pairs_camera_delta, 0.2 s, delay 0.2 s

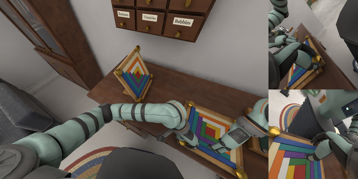R 334 218 361, 5 59 81, -88 42 -25, 41, tips 13 12 104, 20 66 105, 6 66 105. L 215 229 395, 10 60 79, -86 -35 37, 28, tips 12 -20 104, 20 -60 105, 5 -60 105. Base. Head 11 41. Camera 516, -5 -58 -81

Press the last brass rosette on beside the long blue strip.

R: position x=+0 y=+0 z=+0 thumb thumb_x=+0 thumb_y=+0 thumb_z=+0 index index_x=+0 index_y=+0 index_z=+0 middle middle_x=+0 middle_y=+0 middle_z=+0 | L: position x=+0 y=+6 z=+9 grip=-15 thumb thumb_x=+1 thumb_y=-9 thumb_z=-2 index index_x=-1 index_y=+5 index_z=-1 middle middle_x=+0 middle_y=+4 middle_z=-1 | base forward=+0 left=+0 turn_left=+0.0
